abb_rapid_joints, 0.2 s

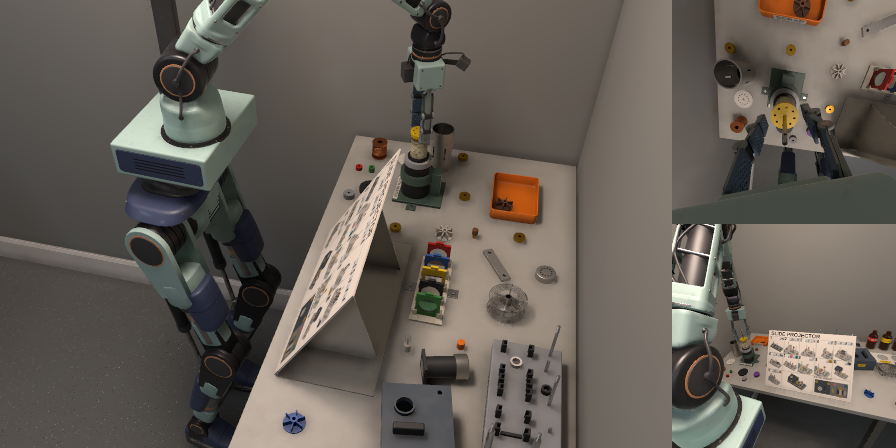R joints -7 35 28 100 -21 49 16, 475 239 196, 0 1 -100, 47 -88 0, 60. Torso joints 427. Base. Camera 697 -1123 1109, -22 71 -66, 95 30 0
MoveAbsJ [-7.3,35.4,27.7,100.1,-20.5,49.2,16.3], vmax, fine, tool0;
g_MoveTo 60.0;
Set_torso [427.1];
Set_base [0.0,0.0,0.0];

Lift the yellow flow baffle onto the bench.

MoveAbsJ [-7.4,35.5,27.6,99.9,-20.5,49.3,16.3], vmax, fine, tool0;
g_MoveTo 19.9;
Set_base [0.1,0.2,0.0];
